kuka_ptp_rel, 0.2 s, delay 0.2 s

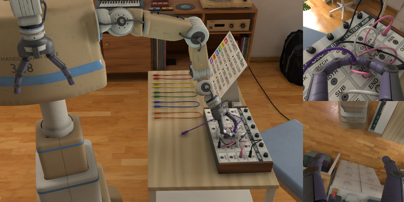R joints 142 -12 -95 79 -83 52 92, 284 11 1239, 0 0 -100, 0 100 0, 126, tips 0 -74 146, 0 74 147. L joints 24 81 -123 76 45 -23 -146, 194 712 809, 59 40 -70, 56 -83 0, 5, tips 0 11 130, 0 -10 131. Torso joints 580. Base. Camera 1145 78 1732, -79 23 -57, 28 96 -2

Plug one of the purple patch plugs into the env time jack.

R: PTP_REL {A1 -0.02, A2 0.08, A3 0.07, A4 0.12, A5 -0.01, A6 -0.05, A7 0.07}
L: PTP_REL {A1 -0.01, A2 0.03, A3 0.00, A4 0.08, A5 0.04, A6 -0.04, A7 -0.06}
L: GRIP(28.4)
L: SET_thumb({thumb_x 0.0, thumb_y 12.4, thumb_z 1.8})
L: SET_index({index_x 0.0, index_y -16.0, index_z 4.5})
